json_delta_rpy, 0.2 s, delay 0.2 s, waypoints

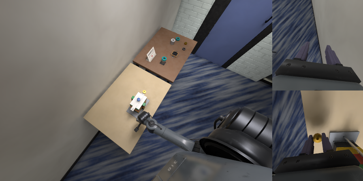R 273 -168 81, 0 0 -100, 91 40 0, 29. L 305 765 418, 3 65 -76, 100 -4 0, 54. Base. Head -41 65. Camera 206 -40 1020, 32 -27 -91, -65 -76 0

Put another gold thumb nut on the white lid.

{"right": {"position": {"x": 19.1, "y": 5.0, "z": 60.8}, "rotation": {"roll": 0.3, "pitch": 0.2, "yaw": 42.7}, "grip": 0.00}, "left": {"position": {"x": -0.1, "y": 0.3, "z": 0.4}, "rotation": {"roll": 0.0, "pitch": 0.1, "yaw": -0.1}}, "base": {"forward": -0.3, "left": -0.1, "turn_left": 0.0}, "head": {"pan": 0.5, "tilt": 0.0}}
